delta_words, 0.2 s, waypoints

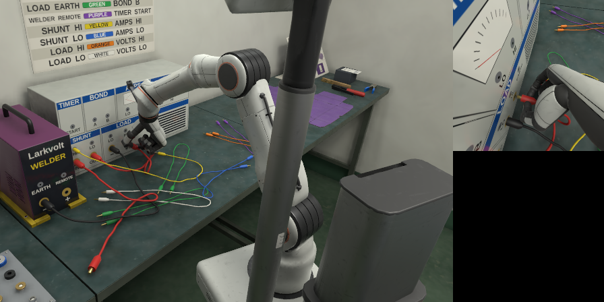R -298 671 1177, -61 79 1, 59 46 66, 4, tips 25 48 154, 25 83 157, 9 64 89, -14 62 79, -32 60 72. Base. Camera 717, 4 49 87, 100 -8 0

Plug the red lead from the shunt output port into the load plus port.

R left 5 up 1 away 3 tipaway 0 close 4t502512495i502488494m500500500r500500499l501501499 B500499500
